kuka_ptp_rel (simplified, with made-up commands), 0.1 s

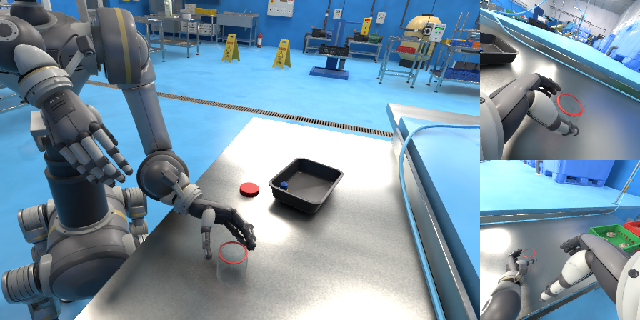R joints 114 23 -86 113 -120 67 -75, 574 115 240, -5 51 -86, 100 5 -2, 81, tips 13 -10 103, 18 89 104, 3 90 105, -11 90 102, -24 88 86. L joints 25 11 -8 114 -35 -69 117, 656 278 58, 88 -7 -46, -9 -100 -1, 73, tips 13 3 104, 18 -81 105, 3 -83 106, -11 -84 102, -23 -80 90. Torso joints 202. Camera 1003 96 461, -77 42 -48, 44 89 7

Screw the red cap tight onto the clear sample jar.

R: PTP_REL {A1 -3.25, A2 0.16, A3 0.14, A4 -1.93, A5 -2.83, A6 -4.91, A7 0.28}
L: PTP_REL {A1 0.21, A2 1.09, A3 -0.05, A4 2.77, A5 1.61, A6 -5.58, A7 -1.65}
L: GRIP(80.6)
L: SET_thumb({thumb_x 0.1, thumb_y 1.1, thumb_z -0.5})
L: SET_index({index_x 0.0, index_y -1.6, index_z -0.5})
L: SET_ring({ring_x 0.0, ring_y -1.2, ring_z 0.0})
L: SET_little({little_x -0.5, little_y -2.2, little_z -1.3})
